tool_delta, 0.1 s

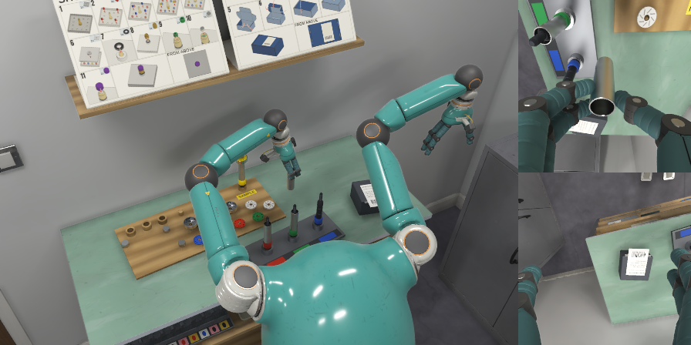R 568 970 1204, 0 100 0, -97 0 -26, 126, tips 0 -75 146, 12 74 147, -12 74 147. L 96 1128 1262, 23 97 10, -41 0 91, 16, tips 0 17 145, 12 -17 146, -12 -15 146. Base. Camera 1376, -1 67 74, 100 1 0

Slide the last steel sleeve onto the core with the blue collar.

R500500500 L459463494504499514485t500490496i500508497m500508497 B500500500
